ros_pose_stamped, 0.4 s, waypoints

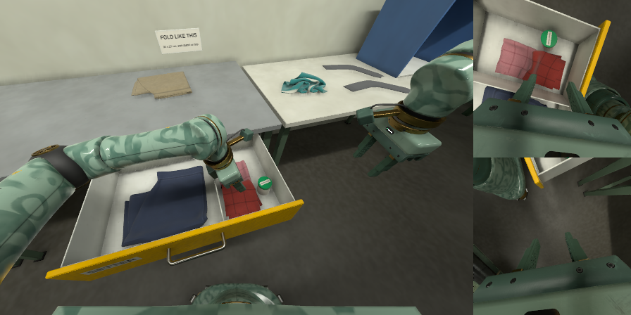R 425 -326 965, 0 0 -100, 99 12 0, 50. L 437 -2 869, 12 -33 -94, -94 -35 0, 60. Base. Head 0 50. Camera 182 0 1277, 64 0 -77, 0 -100 0
right_pose: {position: {x: 0.4247, y: -0.3262, z: 0.9652}, orientation: {x: 0.664, y: 0.748, z: 0.001, w: 0.002}}
right_gripper: {position: 0.0502}
left_pose: {position: {x: 0.4366, y: -0.0019, z: 0.8694}, orientation: {x: 0.809, y: -0.561, z: 0.146, w: 0.100}}
left_gripper: {position: 0.0604}
base: {forward: 0.0000, left: 0.0000, turn_left: 0.000}
head: {pan: 0.000, tilt: 0.878}

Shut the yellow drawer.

right_pose: {position: {x: 0.4247, y: -0.3262, z: 0.9653}, orientation: {x: 0.664, y: 0.748, z: 0.001, w: 0.002}}
left_pose: {position: {x: 0.3909, y: 0.0556, z: 0.8745}, orientation: {x: 0.808, y: -0.582, z: 0.075, w: 0.054}}
left_gripper: {position: 0.0494}
base: {forward: 0.0001, left: -0.0002, turn_left: 0.000}
